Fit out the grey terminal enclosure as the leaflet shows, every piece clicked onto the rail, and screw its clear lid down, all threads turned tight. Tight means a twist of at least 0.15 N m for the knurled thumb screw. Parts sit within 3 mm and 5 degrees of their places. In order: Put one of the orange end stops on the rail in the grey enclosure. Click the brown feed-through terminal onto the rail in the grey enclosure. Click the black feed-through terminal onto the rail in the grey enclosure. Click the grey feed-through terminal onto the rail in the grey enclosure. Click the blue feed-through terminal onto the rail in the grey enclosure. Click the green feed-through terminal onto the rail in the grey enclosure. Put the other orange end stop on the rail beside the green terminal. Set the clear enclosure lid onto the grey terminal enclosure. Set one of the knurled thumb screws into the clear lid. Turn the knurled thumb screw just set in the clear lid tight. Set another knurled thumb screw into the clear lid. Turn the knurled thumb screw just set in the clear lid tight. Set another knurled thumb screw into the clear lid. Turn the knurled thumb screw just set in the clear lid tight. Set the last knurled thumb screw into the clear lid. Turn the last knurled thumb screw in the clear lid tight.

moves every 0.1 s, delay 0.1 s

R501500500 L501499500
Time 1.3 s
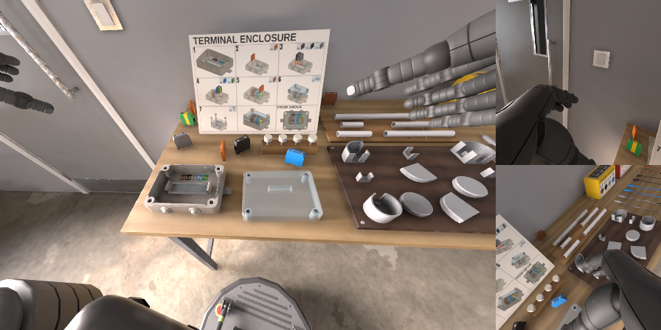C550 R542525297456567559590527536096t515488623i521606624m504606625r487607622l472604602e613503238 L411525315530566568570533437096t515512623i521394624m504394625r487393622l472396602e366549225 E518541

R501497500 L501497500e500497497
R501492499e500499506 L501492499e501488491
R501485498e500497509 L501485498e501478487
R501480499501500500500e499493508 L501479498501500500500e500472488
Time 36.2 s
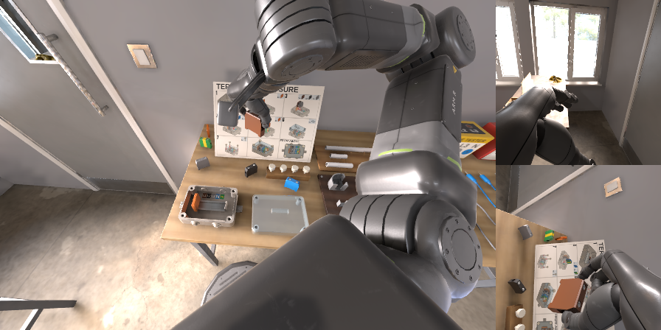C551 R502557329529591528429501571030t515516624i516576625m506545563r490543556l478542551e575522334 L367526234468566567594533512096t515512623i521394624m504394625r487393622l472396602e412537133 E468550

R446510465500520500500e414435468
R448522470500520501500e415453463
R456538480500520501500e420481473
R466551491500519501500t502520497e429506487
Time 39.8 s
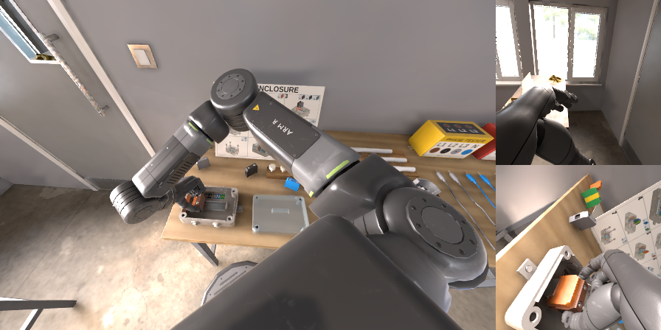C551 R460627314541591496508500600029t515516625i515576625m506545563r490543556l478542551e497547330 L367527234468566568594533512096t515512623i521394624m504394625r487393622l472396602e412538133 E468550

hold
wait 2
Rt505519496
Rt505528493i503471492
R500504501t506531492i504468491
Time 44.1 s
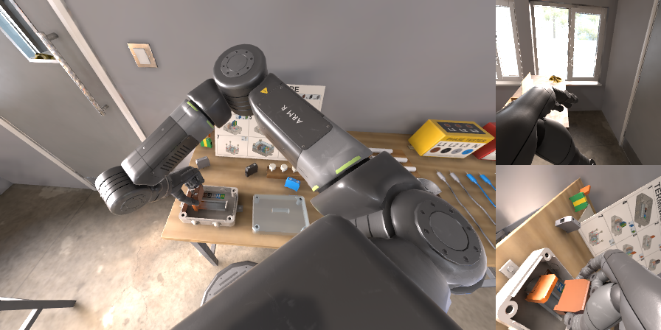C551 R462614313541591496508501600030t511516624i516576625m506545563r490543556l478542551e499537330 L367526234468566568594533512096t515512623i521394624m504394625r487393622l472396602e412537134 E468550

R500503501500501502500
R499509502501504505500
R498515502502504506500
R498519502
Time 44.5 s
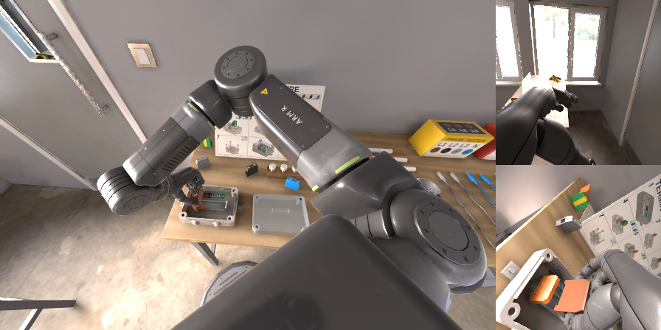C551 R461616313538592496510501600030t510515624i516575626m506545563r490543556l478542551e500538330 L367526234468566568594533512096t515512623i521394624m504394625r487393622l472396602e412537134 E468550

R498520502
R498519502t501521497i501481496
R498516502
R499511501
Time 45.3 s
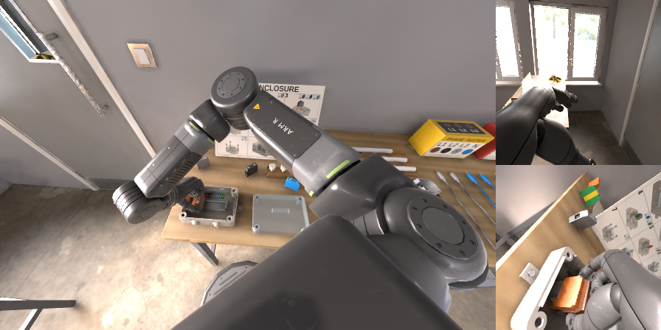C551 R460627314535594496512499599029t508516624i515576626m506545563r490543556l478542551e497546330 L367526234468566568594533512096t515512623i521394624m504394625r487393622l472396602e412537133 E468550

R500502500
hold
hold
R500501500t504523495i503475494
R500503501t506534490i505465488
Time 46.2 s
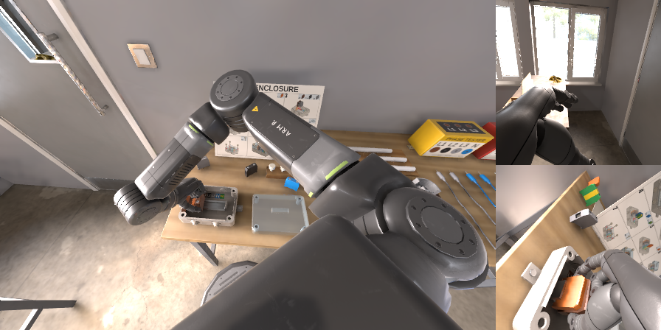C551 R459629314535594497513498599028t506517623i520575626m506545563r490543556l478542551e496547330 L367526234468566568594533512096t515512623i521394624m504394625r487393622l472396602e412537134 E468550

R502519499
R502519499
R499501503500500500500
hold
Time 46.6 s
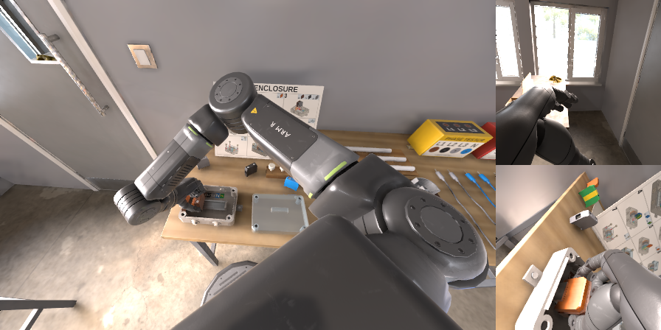C551 R458629315535594498513497599029t505516623i521574626m507546562r490543556l478542551e495548330 L367526234468566568594533512096t515512623i521394624m504394625r487393622l472396602e411537135 E468550

hold
hold
hold
R499501502
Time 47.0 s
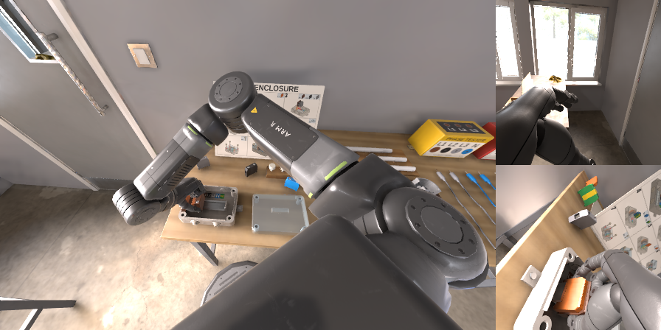C551 R459629315536593498514497599029t506515623i522573626m506545563r490543556l478542551e495547329 L367526234468566568594533512096t515512623i521394624m504394625r487393622l472396602e412537134 E468550

hold
R500500501
hold
R501499501
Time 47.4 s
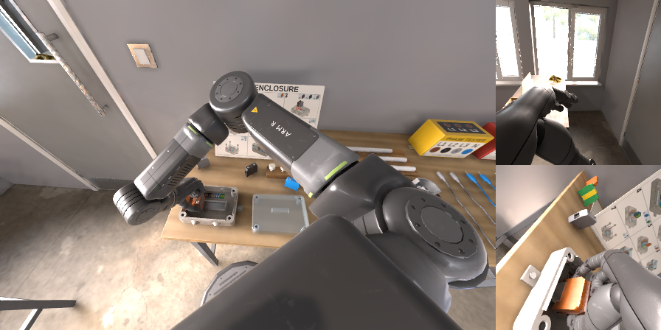C551 R459629315535594498514497599029t507515624i522573626m506545563r490543556l478542551e496547329 L367526234468566568594533512096t515512623i521394624m504394625r487393622l472396602e412537134 E468550

R500499501499498501500
R500499500498497501500
R500499500497497501500
R500497500
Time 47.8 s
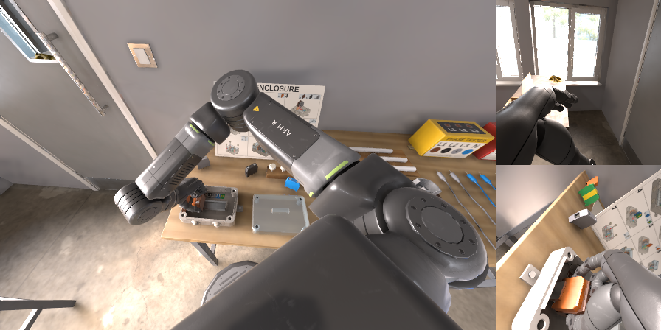C551 R460628314535594497513498599029t508516624i523574626m506545563r490543556l478542551e497547330 L367526234468566568594533512096t515512623i521394624m504394625r487393622l472396602e412537133 E468550

R500495500
hold
hold
Rt505538489
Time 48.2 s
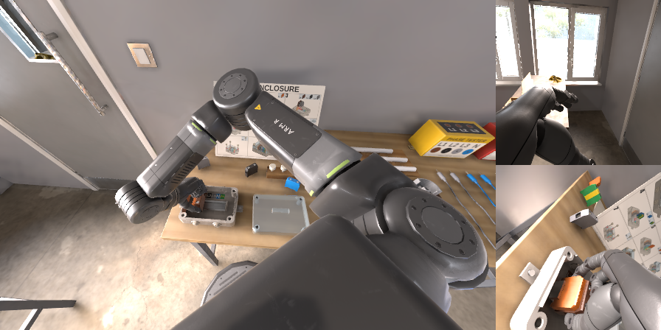C551 R460628314535594496512500599029t510516624i524574626m506545563r490543556l478542551e498547330 L367526234468566568594533512096t515512623i521394624m504394625r487393622l472396602e412537133 E468550

hold
hold
R500496500
R500495500
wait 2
R500496500t502524495i496476493
Rt500504500i499496500
R500497500t500499500i501501500
Rt501499500i502501500
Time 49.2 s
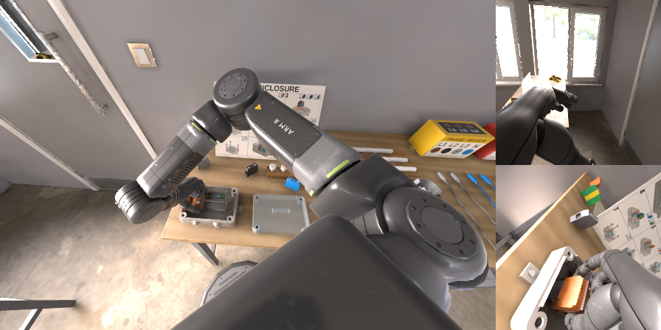C551 R460628314534594496511500599031t510515624i523576627m506545563r490543556l478542551e498546330 L367526234468566568594533512096t515512623i521394624m504394625r487393622l472396602e413537133 E468550

Rt500498500i501501500
R501497500t500498500i500501500
R501484501t501492500i498507500m500499503r500499502l500499502
R502471502500498500500t503493500i495511499m500499506r500499504l501498503
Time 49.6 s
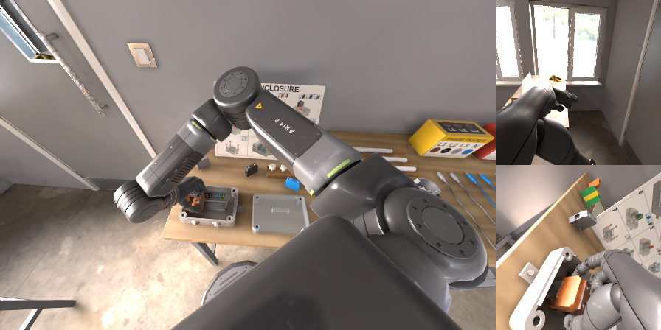C551 R460626314534594496511500599034t510512624i524578627m506545563r490543556l478542551e498546331 L367526234468566568594533512096t515512623i521394624m504394625r487393622l472396602e412537133 E468550

R507466505500488502500t504495500i494510499r500497505l501498506
R512470509500477505500t503499500i494503499m500500506r500499506l500499503
R518477514499471507500t502501500i496498499m500500506e542470517
R522483518498468508500r500501503l500500502e553474518
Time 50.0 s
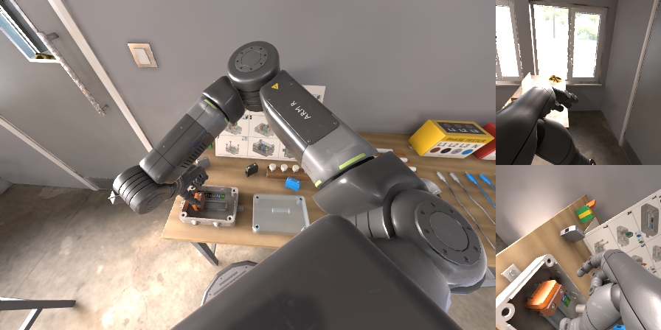C551 R463614317530595503489500599044t514507624i517588626m506544570r490540562l478540556e506537334 L367526234468566568594533512096t515512623i521394624m504394625r487393622l472396602e413537134 E468550

R524488520497467507500i499499500r500500502
R524491520497467507500i499500500r500500502
R524494520496468507500l500500502
R524495520495468506500r500499501e586502504
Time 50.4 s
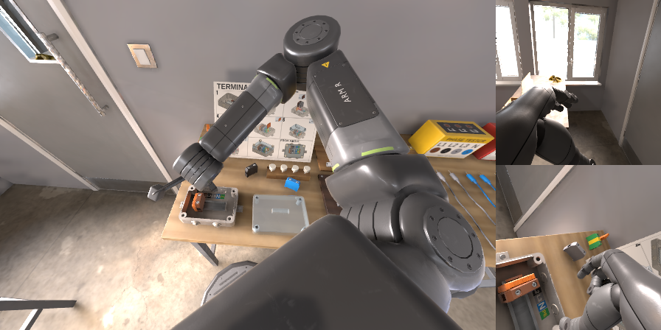C551 R472609324516598511445500584042t515507624i516586625m506544574r490541565l478540558e531529341 L367526234468566568594533512096t515512623i521394624m504394625r487393622l472396602e412537133 E468550

R524496521494467505500e590504495
R524497522493467505500e588514487
R523498521493469504500l501499501e576518483
R521500520494471503500
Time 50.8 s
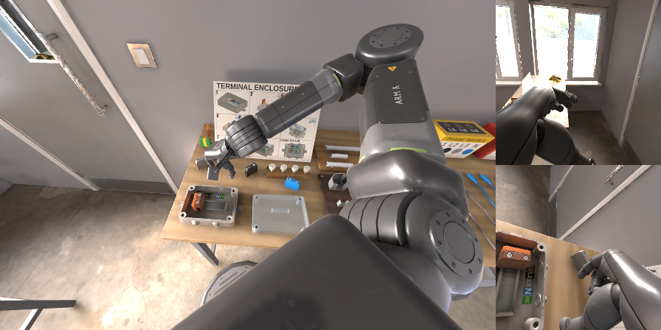C551 R481608332505600507414501550042t515507624i515586625m506544574r490540566l478540559e567531340 L367526234468566568594533512096t515512623i521394624m504394625r487393622l472396602e412537133 E468550

R518500519494473503500
R515500517494476502500
R513500516495478502500e518510492
R514502516495478501500e513521496
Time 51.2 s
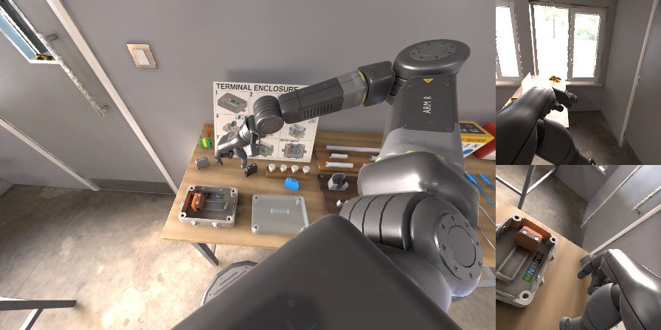C551 R488608339501600500401501516042t515507624i515586625m506544574r490540566l479539560e584535334 L367526234468566568594533512096t515512623i521394624m504394625r487393622l472396602e412537133 E468550

R516504517495476500500e511525498
R517504517494474500500e502523502
R518505518493471499500e492518507
R518506519493469498500
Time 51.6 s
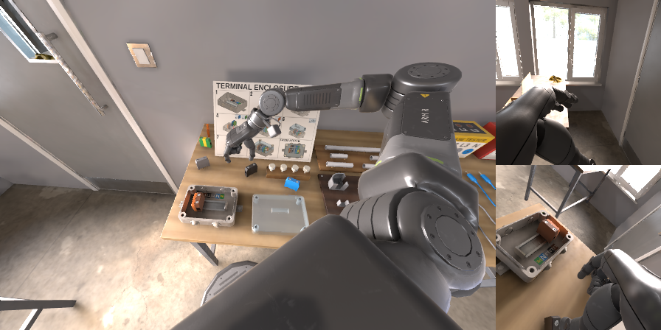C551 R495609345502600492402500482042t515507624i515586625m506544574r490540566l479539560e588543333 L367526234468566568594533512096t515512623i521394624m504394625r487393622l472396602e412537133 E468550

R516507518494470498500
R513506515495475498500
R508504510497484499500
hold
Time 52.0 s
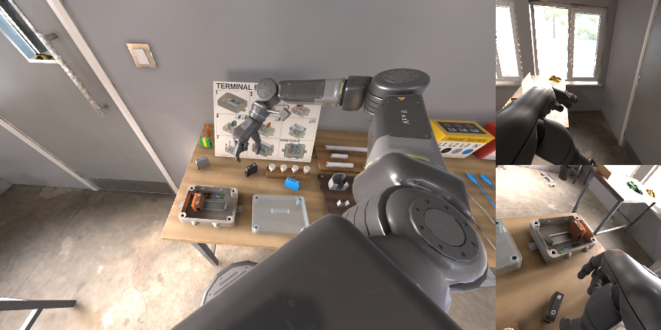C551 R502612352509599486415500447042t515507624i515586625m506544574r490540566l479539560e582547337 L367526234468566568594533512096t515512623i521394624m504394625r487393622l472396602e412537133 E468550

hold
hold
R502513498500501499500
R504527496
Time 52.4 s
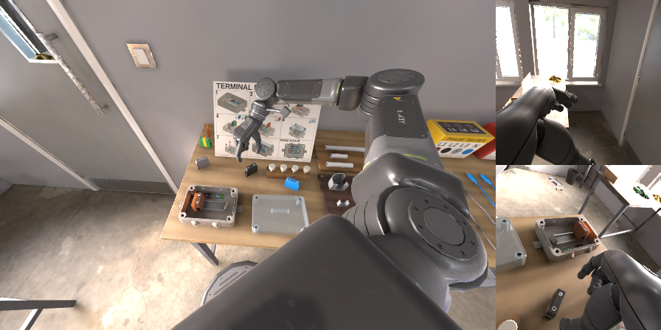C551 R502612352509599486417500445042t515507624i515586625m506544574r490540566l479539560e580548338 L367526234468566568594533512096t515512623i521394624m504394625r487393622l472396602e412537133 E468550

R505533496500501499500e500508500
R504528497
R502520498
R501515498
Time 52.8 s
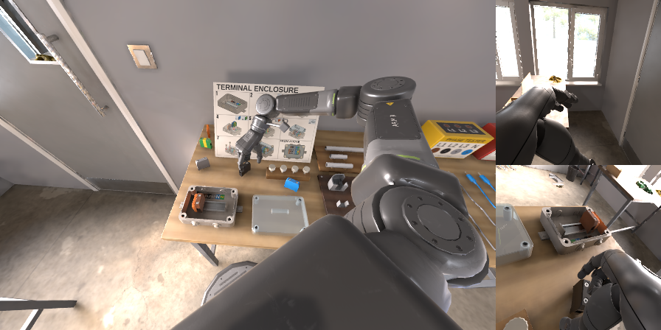C551 R504626350510598485416501445042t515507624i515586625m506544574r490540566l479539560e580552338 L367527234468566568594533512096t515512623i521394624m504394625r487393622l472396602e412537133 E468550

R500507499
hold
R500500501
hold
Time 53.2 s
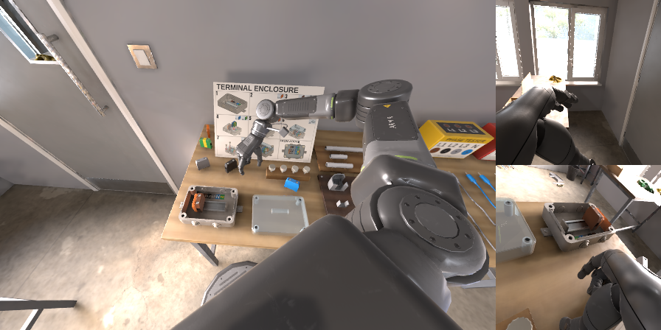C551 R504628350510598486416501445042t515507624i515586625m506544574r490540566l479539560e580553338 L367527234468566568594533512096t515512623i521394624m504394625r487393622l472396602e412537133 E468550

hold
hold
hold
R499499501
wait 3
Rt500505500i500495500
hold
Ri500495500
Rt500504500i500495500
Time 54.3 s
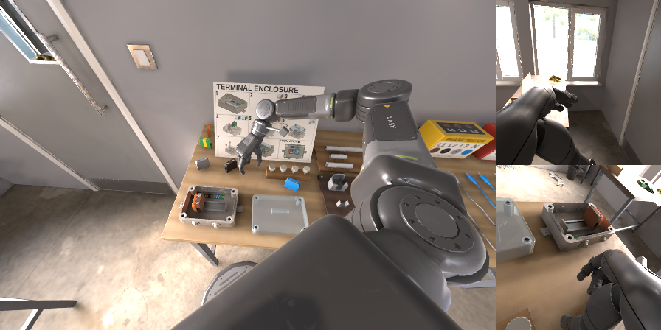C551 R504628350510598486416501445036t515511624i515581625m506544574r490540566l479539560e579553338 L367527234468566568594533512096t515512623i521394624m504394625r487393622l472396602e412537133 E468550

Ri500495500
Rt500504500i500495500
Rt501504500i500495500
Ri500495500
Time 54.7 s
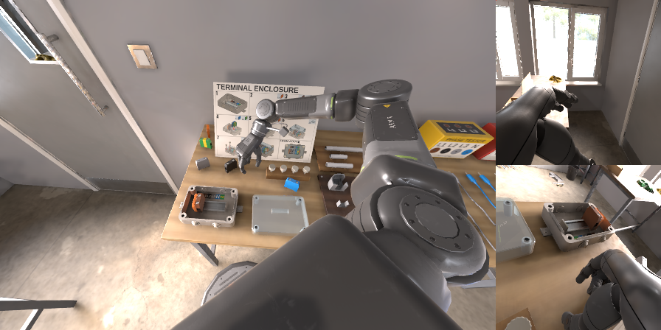C551 R504628350510598486416501445030t515515624i515576625m506544574r490540566l479539560e579553338 L367527234468566568594533512096t515512623i521394624m504394625r487393622l472396602e412537133 E468550

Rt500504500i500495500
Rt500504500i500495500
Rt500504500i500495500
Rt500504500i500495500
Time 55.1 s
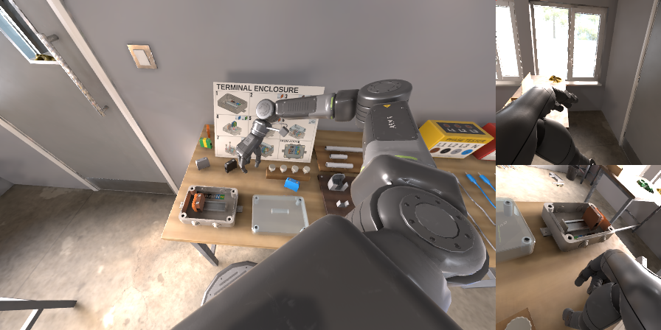C551 R504628350510598486416501445022t515520624i515570625m506544574r490540566l479539560e579553338 L367527234468566568594533512096t515512623i521394624m504394625r487393622l472396602e412537133 E468550

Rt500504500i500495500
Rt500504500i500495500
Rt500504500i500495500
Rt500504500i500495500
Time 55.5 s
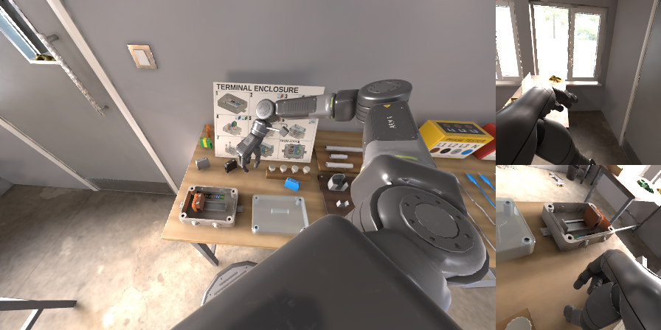C551 R504628350510598486416501445015t515524624i516564626m506544574r490540566l479539560e579553338 L367527234468566568594533512096t515512623i521394624m504394625r487393622l472396602e412537133 E468550

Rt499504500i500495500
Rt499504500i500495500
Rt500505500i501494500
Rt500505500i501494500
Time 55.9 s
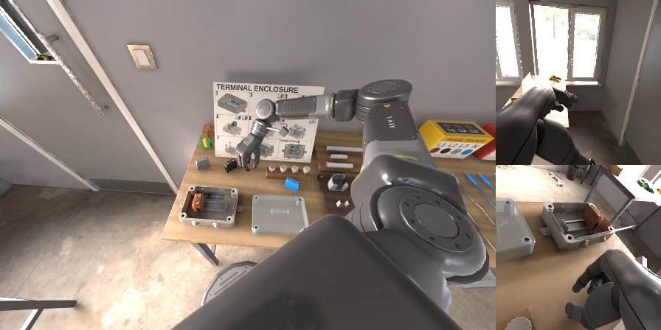C551 R504628350510598486416501445007t515529624i516558626m506544574r490540566l479539560e579553338 L367527234468566568594533512096t515512623i521394624m504394625r487393622l472396602e412537133 E468550

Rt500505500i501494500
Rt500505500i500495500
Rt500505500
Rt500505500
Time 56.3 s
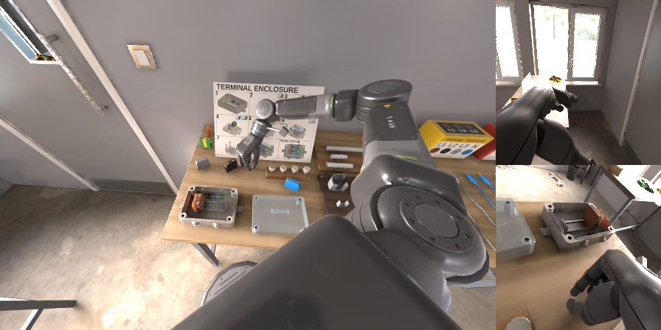C551 R504628350510598486416501445000t515535624i517552626m506544574r490540566l479539560e579553338 L367527234468566568594533512096t515512623i521394624m504394625r487393622l472396602e412537133 E468550

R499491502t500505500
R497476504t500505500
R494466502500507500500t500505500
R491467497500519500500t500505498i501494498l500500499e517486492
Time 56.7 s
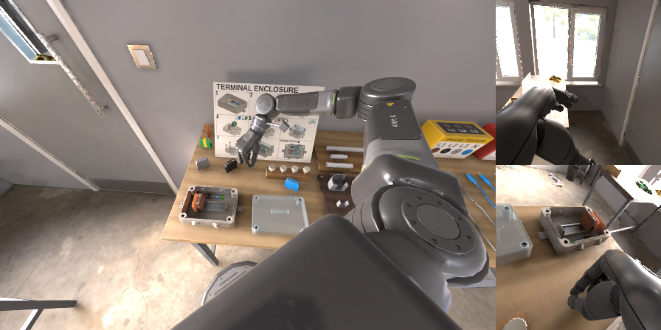C551 R503622351510598486416501446000t515539625i517552626m506544574r490540566l479539560e580552338 L367527234468566568594533512096t515512623i521394624m504394625r487393622l472396602e412537133 E468550

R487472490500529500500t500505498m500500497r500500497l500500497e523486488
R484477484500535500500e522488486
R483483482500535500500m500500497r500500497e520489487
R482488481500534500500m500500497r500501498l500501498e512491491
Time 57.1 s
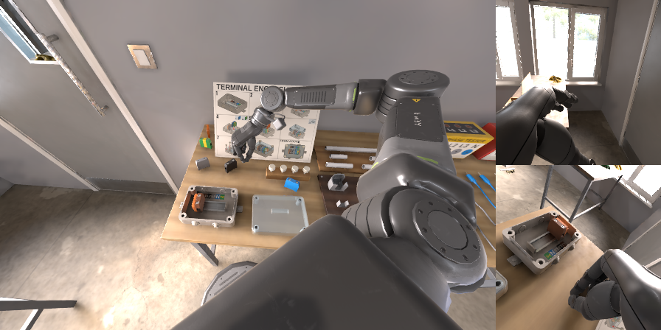C551 R497611346503599484401501485000t515540624i517551625m506544571r490540563l479539557e587547334 L367527234468566568594533512096t515512623i521394624m504394625r487393622l472396602e412537133 E468550

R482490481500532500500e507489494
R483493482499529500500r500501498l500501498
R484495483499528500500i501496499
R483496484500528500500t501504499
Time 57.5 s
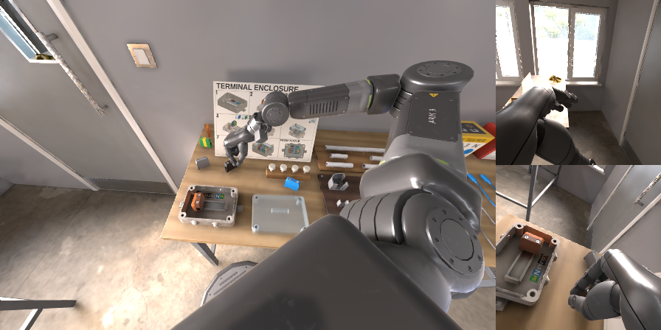C551 R490607338496599484404501528000t515540624i517551625m506544569r490541561l478540555e591542331 L367526234468566568594533512096t515512623i521394624m504394625r487393622l472396602e412537133 E468550

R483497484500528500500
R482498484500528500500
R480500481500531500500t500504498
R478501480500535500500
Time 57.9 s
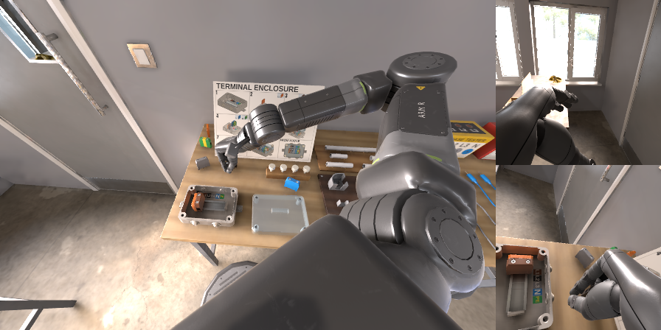C551 R483606330491599486422501562000t515539625i517551625m506544569r490541561l478540555e584539335 L367526234468566568594533512096t515512623i521394624m504394625r487393622l472396602e412537133 E468550

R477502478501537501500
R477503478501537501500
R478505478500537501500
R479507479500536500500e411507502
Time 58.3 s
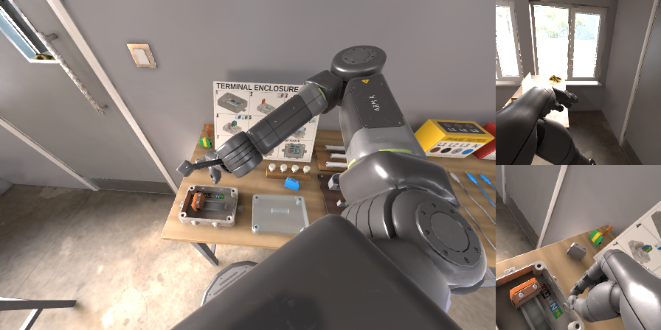C551 R474607321484599494462500593000t515539624i517550625m506544569r490541561l478540555e558540344 L367526234468566568594533512096t515512623i521394624m504394625r487393622l472396602e412537133 E468550

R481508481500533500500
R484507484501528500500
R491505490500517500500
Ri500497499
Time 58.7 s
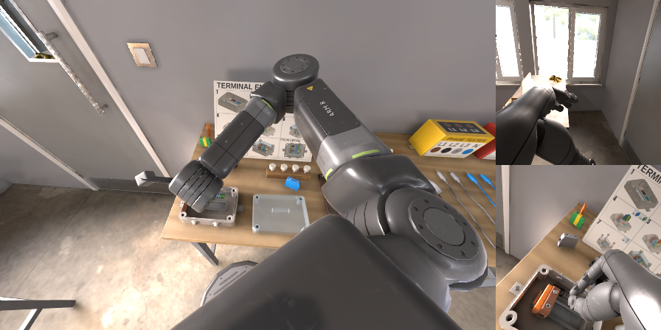C551 R467610313483599501505499600000t515539624i517550625m506544569r490541561l478540555e528544344 L367526233468566568594533513096t515512623i521394624m504394625r487393622l472396602e412537134 E468550

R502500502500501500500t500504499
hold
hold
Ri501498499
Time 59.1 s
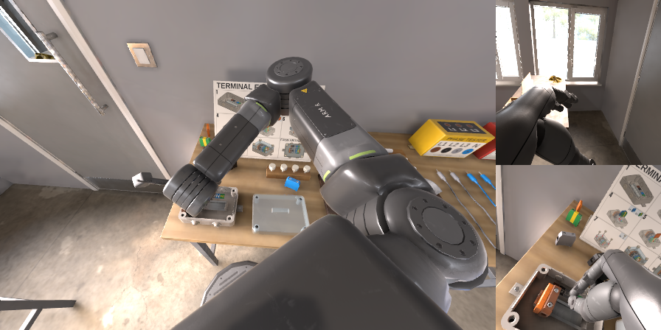C551 R466610313483599502507499600000t515539624i517550625m506544569r490541561l478540555e524545343 L367526234468566568594533512096t515512623i521394624m504394625r487393622l472396602e412537133 E468550

R500499502499501500500
R507494516498509500500t500496500i500506501m500500501r500500501l500500501
R516489533496518501500t500481501i498524503m500499503r500500502l501499502
R524489548495525501500t500470500i498537502m500500505r499500504l500499504e541495507
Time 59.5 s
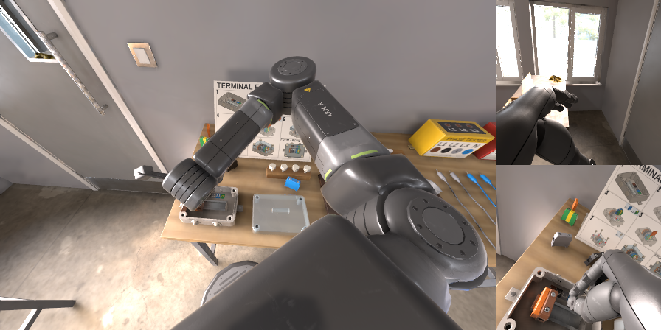C551 R468609317483599501515501599000t515536624i518550625m506544569r490541561l478540555e526545343 L367526234468566568594533512096t515512623i521394624m504394625r487393622l472396602e412537134 E468550

R528492556494529502500t500472499i498534499m500500505r499501503l500499504e546496506
R530498560494532503500t500484499i499520497m500500503r500500502l500500502e545501503
R530506560494533504500r500500502l500500501e541506501
R527514552495529504500
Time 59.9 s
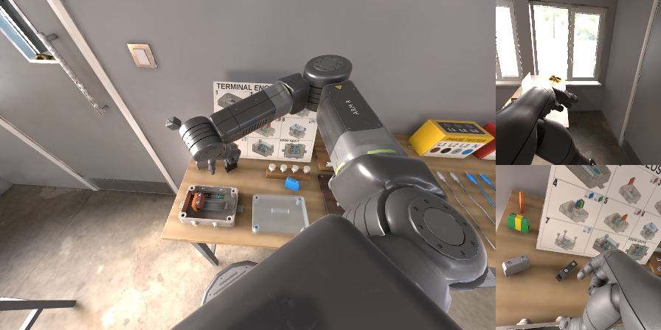C551 R479607340480598501554511583042t515507624i515586626m506544574r490541565l478539559e544544345 L367526234468566568594533512096t515512623i521394624m504394625r487393622l472396602e412537133 E468550

R522519543496525503500i500499500
R514514526498516502500i500499500
R505507511t500501500
hold
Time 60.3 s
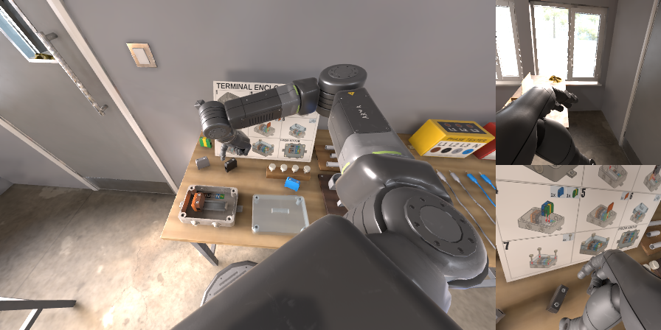C551 R487613354476597502576517563043t515507624i515586626m506543574r490541566l478539559e554548345 L367526233468566568594533512096t515512623i521394624m504394625r487393622l472396602e412537133 E468550

hold
hold
hold
R499512501
